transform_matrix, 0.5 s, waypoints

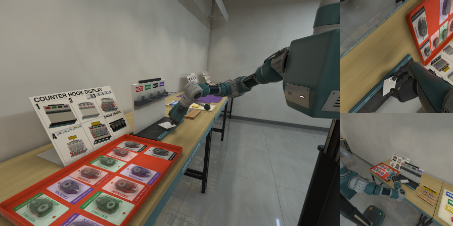R 514 -309 97, 27 -80 -54, 44 60 -67, 20, tips 15 29 125, 23 64 125, 6 64 125, -10 40 66, -21 39 60. Base. Camera 400 585 400, 16 -94 -28, -98 -18 2
matrix: -0.856 0.440 0.271 0.514 0.054 0.598 -0.800 -0.309 -0.514 -0.670 -0.536 0.097; gripper: 0.020; thumb: 0.015 0.029 0.125; index: 0.023 0.064 0.125; middle: 0.006 0.064 0.125; ring: -0.010 0.040 0.066; little: -0.021 0.039 0.060
base: 0.000 0.000 0.000

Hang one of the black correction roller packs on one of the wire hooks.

matrix: -0.865 -0.093 0.493 0.511 -0.499 0.249 -0.830 -0.305 -0.046 -0.964 -0.262 0.086; index: 0.023 0.065 0.125; ring: -0.010 0.041 0.066
base: 0.001 0.001 0.000
